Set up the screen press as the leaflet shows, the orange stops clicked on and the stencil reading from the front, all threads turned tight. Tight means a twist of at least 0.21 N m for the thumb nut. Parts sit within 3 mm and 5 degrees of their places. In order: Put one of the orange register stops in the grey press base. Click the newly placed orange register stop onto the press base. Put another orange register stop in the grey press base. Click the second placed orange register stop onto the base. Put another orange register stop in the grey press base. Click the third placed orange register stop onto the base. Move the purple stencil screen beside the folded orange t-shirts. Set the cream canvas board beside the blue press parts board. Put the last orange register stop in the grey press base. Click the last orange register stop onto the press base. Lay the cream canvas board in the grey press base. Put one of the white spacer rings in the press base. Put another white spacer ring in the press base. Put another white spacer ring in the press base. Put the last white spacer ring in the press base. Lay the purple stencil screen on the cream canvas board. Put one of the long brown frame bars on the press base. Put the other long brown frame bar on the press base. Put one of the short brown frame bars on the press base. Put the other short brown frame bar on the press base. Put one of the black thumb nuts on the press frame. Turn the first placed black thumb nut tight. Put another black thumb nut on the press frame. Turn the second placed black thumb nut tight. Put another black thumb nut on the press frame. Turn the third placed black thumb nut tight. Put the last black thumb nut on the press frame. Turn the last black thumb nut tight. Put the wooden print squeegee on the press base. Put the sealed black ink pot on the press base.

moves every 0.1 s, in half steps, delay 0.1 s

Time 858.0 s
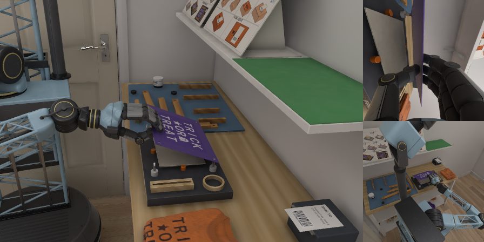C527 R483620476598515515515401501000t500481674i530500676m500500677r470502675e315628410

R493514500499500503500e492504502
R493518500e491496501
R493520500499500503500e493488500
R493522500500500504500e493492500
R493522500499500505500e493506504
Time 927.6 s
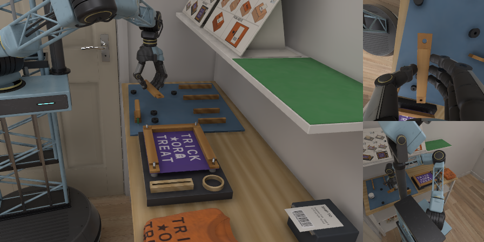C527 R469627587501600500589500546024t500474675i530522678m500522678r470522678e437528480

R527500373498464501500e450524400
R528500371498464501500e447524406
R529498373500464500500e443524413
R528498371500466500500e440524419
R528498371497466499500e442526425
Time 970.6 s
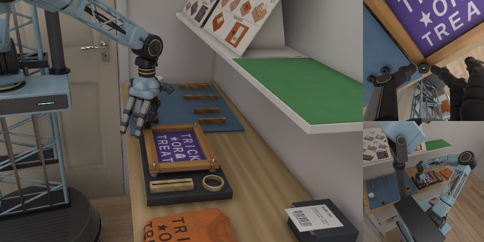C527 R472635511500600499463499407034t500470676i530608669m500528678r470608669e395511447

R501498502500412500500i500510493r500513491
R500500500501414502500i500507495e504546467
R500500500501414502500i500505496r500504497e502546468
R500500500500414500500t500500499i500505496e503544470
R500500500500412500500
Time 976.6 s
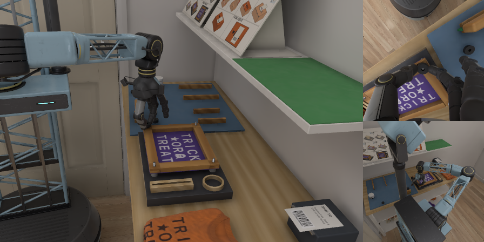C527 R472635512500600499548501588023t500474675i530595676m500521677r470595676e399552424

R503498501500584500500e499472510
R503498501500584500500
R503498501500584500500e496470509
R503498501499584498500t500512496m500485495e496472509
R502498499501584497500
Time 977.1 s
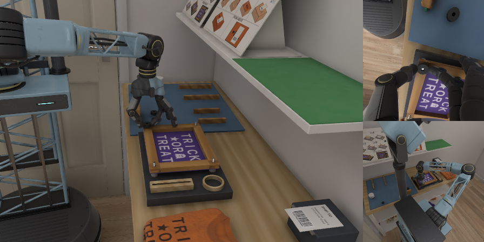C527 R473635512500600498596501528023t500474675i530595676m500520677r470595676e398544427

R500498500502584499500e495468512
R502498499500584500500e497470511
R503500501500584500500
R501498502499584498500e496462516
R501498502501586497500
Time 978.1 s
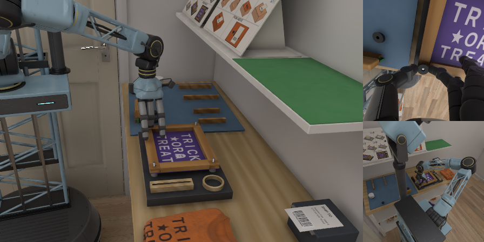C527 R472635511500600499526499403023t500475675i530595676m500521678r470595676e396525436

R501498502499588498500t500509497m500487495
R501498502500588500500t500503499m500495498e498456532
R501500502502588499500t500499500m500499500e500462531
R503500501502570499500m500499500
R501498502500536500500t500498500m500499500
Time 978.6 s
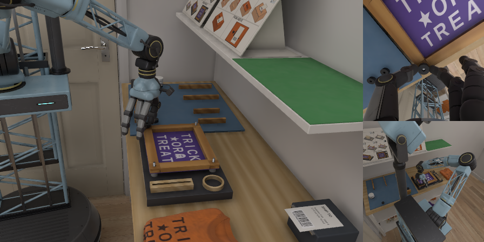C527 R472635512500600499448499415025t500475675i530595676m500524678r470595676e395514444

Rt500498500m500499499
Rt500497500m500501499
hold
R500500500500482500500t500499500
R497496499500448500500e497522479
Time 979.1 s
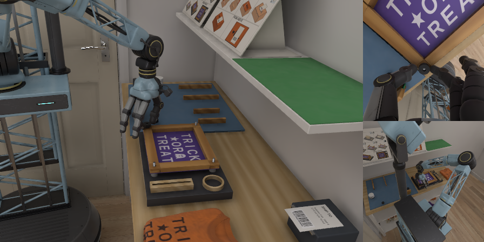C527 R473635512500600499441499419031t500472675i530595676m500526678r470595676e395511447

R497494499500422500500e497536467
R499496498500414500500i500507497m500501500r500507497
R500500500500412500500t500499500i500518490m500502500r500516492e502542468
R500500500500412500500t500499501i500520489r500517491e503548466
R499500498500412500500t500498501i500518488r500516490
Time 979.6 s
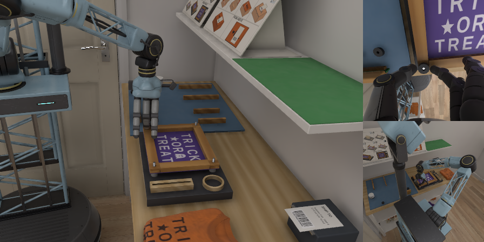C527 R472635512500600499511499401032t500471675i530605671m500527678r470605671e395520439

R500500500500412500500i500514490r500515489e504542475
R501500502500414500500i500509492r500512490
R500502500501416502500i500506495r500508493e506542478
R500500500500416500500i500503497r500504496e504542479
R500500500500416500500e505542481
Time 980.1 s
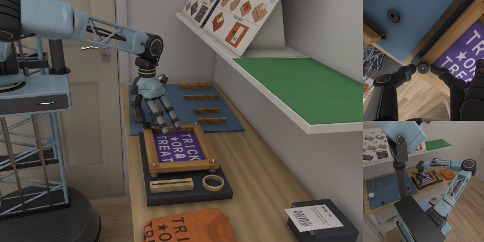C527 R473635512500600499580499440034t500470676i530623658m500528678r470623658e396531432

R498500501500416500500i500501499
R500500500500416500500e502534485
R500500500498416501500r500501500e505538485
R500500500500416500500m500500501
R498500501500416500500e506534490
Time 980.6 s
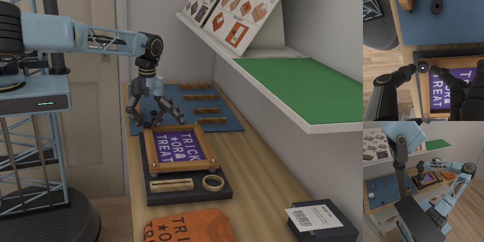C527 R473635512501600499599500515034t500470676i530625657m500528678r470625656e397541428

R498500501500416500500
R500500500500416500500e507534491
R500500500498416501500
R500500500498416501500e508532493
R499498503500416500500
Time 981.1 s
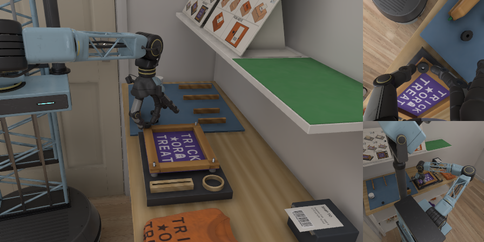C527 R473635511501600499559501581034t500470676i530625657m500528678r470625657e398549425

R500500500500416500500e503528493
R499500498500416500500
R500500500500416500500e504528495
R498500501500416500500e503528493
R498502501498416501500e507528496
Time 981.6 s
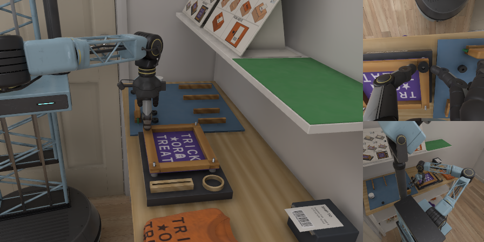C527 R473634512501600499484501599034t500470676i530625657m500528678r470625657e399557423

R500502500498416501500t500502500m500497500
R500502500500416500500t500505500m500494500e506526499
R500502500500418500500
R499502498500440500500t500505500e500518496
R498502501500474500500t500504499i500498502m500492497r500499501
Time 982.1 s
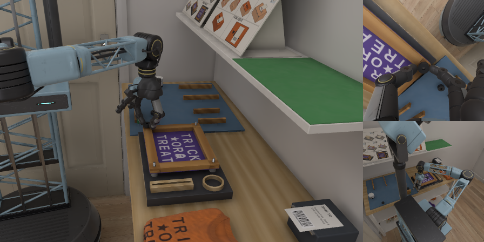C527 R473635512500600499420501560027t500474676i530625657m500525679r470625657e400564422

Rt500509497i500494505m500483494r500495504
R500500500t500512496i500493506m500479492r500491508
Rt500510496i500492506m500483493
R499498498500522500500t500510497i500492506m500483494r500492506
R499498498500554500500t500509497i500492506m500484495r500492506e497482502
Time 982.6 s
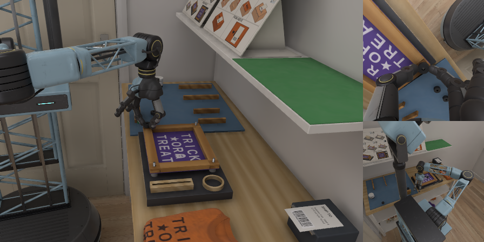C527 R472635512500600499417501556023t500476675i530617663m500522678r470617664e400565422

R499498498500576500500i500492505m500485495r500492506e497482502
R500498500500582500500i500492505r500492505e497480502
R500498500500584500500t500508497i500492505m500486495r500495503e498476504
R498498501500584500500i500492505r500498501e498476504
R498498501500582500500t500508498i500492505r500496502e495474503
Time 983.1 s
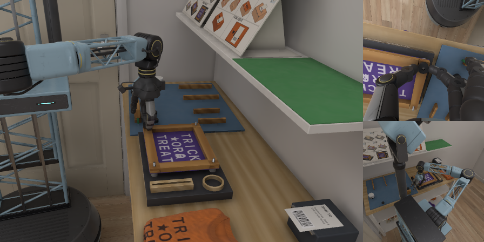C527 R472635512500600499474501597023t500475675i530605671m500522678r470606671e399560423

R500498500500582500500i500492504m500487496e496474505
R500498500500582500500t500509497m500486495r500496502e496474505
R500500500500582500500r500496502e496474505
R497498499500582500500t500508497i500497501m500487496r500496502e497474507
R498498501500582500500
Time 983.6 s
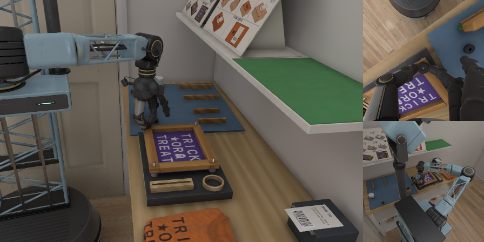C527 R473635511500600499549501587023t500475676i530596676m500522678r470601674e398553424

R500498500500582500500m500488496r500496501e495470508
R498498501500584500500e495474508
R500498500500586500500t500507498r500497501e495472508
R500498500500586500500t500508498r500498501e496468509
R500498500500582500500e497470511
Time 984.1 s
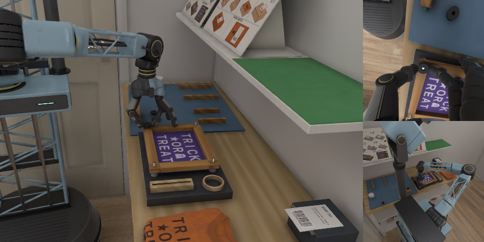C527 R472635511500600498596500527024t500475676i530594676m500522678r470596675e398545427

R498498501500570500500
R498498501499556498500e496478509
R500498500499548498500t500507498m500490497
R500498500502546499500
R501498502502548499500t500506498m500491497e497482507
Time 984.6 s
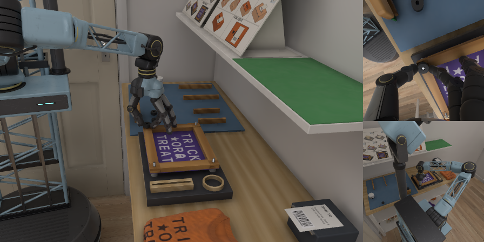C527 R472635511500600498595499470024t500475676i530594676m500522678r470595676e397538429

R500500500500548500500
R501500502500548500500m500492497e501482509
R501498502500548500500t500505498i500501500
R500498500500546500500r500501500e499480510
R501498502500546500500t500506498m500491497
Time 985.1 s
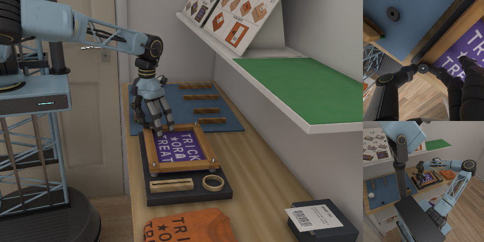C527 R472635511500600499572499431024t500474676i530595676m500522678r470595676e396532432

R501498502500548500500t500508498m500489497e499482510
R500498500499548498500t500509497m500487496r500499500
R500500500499548498500
R501498502500548500500t500508497i500499500m500488496e501480513
R501498502500548500500m500489496
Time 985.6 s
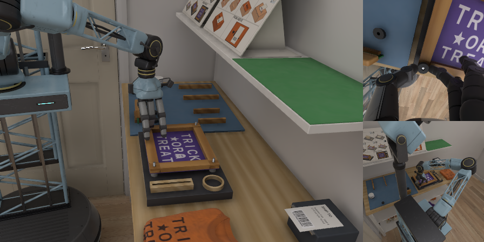C527 R472635511500600498535498406024t500475676i530595676m500522678r470595676e396526435

R502498499502548499500e497482511
R500498500500548500500t500507498m500490497
R502500499500548500500m500488496e499478514
R503498501499548498500t500509498m500487496
R500498500500544500500t500509497e497480514
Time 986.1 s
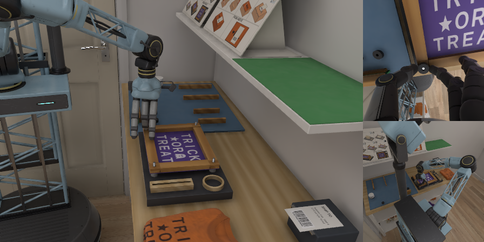C527 R472635511500600499491499400024t500475676i530594676m500522678r470595676e395520439

R498500501500528500500
Rt500507498m500489497
Rt500505498m500491497
Rm500492497
Rt500506498i500503499m500490497r500503499
R500498500t500511496i500506497m500482493r500505498
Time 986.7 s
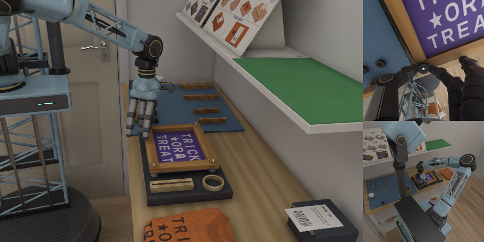C527 R472635511500600498475499403023t500475675i530594676m500522678r470595676e395518441

Rt500518494i500505498m500473489
Rt500518493i500501500m500472488r500501500
R500498500500502500500t500518493i500498501r500498501
R500498500500512500500i500496502m500474489r500496501
R500498500500522500500t500517494r500497501
R499498498500526500500t500516494i500498501m500475490r500498501e498492504
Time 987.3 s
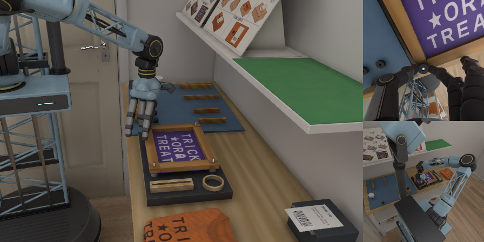C527 R472635511500600498472499404021t500476675i530597675m500521678r470597675e395517442

R500498500500526500500
R500500500500526500500i500499500m500476490e497470523
R498500501500526500500t500515494e497450541
R498500501500526500500m500477491e498446548
R499500498500524500500e497452546
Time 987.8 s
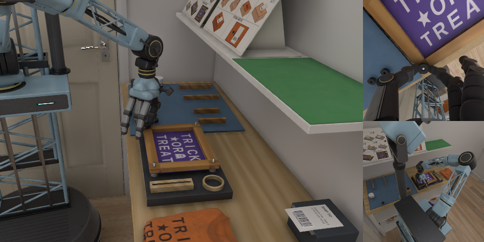C527 R472635511500600498450499413021t500476675i530595676m500521678r470595676e395510447

R500500500500516500500
hold
hold
hold
Rt500508498m500487496e499488510
